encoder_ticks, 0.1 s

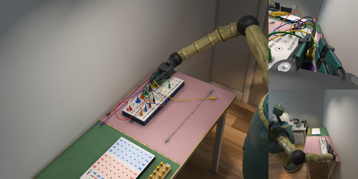R joints 118 60 30 89 31 -62 54, 782 -368 80, 25 96 -10, 97 -25 0, 22. Torso joints 520. Base. Camera 189 974 1270, 37 -67 -65, -90 -42 -9
3387,2734,2385,3055,2395,1342,2661,22,520,0,0,2048

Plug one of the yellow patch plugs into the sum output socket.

3391,2738,2383,3054,2393,1336,2664,22,520,0,0,2048
